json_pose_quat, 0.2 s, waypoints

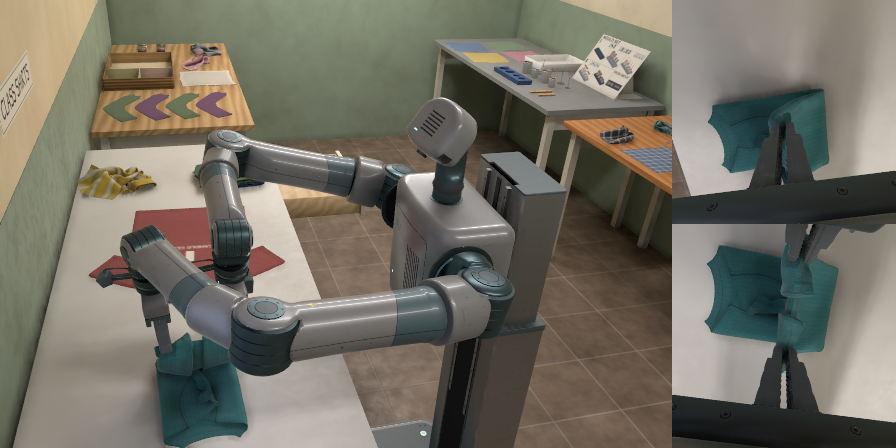R 525 12 930, 5 -11 -99, 7 -99 11, 7. L 659 20 929, -6 -11 -99, 8 -99 10, 7. Base. Camera 590 1095 1805, -23 -84 -49, -97 24 4
{"right": {"position": [0.525, 0.012, 0.930], "rotation": [0.055, 0.997, 0.039, 0.024], "gripper": 0.007}, "left": {"position": [0.659, 0.020, 0.929], "rotation": [0.052, 0.998, 0.037, -0.030], "gripper": 0.007}, "base": [0.000, 0.000, 0.000]}

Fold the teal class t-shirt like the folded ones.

{"right": {"position": [0.525, 0.008, 0.930], "rotation": [0.050, 0.998, 0.038, 0.026], "gripper": 0.006}, "left": {"position": [0.658, 0.017, 0.929], "rotation": [0.046, 0.998, 0.036, -0.029], "gripper": 0.006}, "base": [0.000, 0.003, 0.000]}
